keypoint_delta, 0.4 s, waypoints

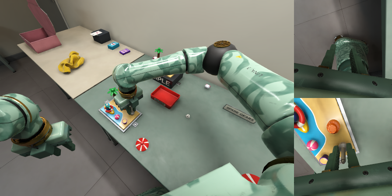R -74 459 307, -1 100 0, 76 1 65, 18. L -273 404 116, 0 100 -1, 94 0 35, 34. Base. Head -20 50. Camera 496, 0 77 64, 100 0 0

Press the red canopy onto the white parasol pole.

R508441502498499502501499499 L567506513 B500500500
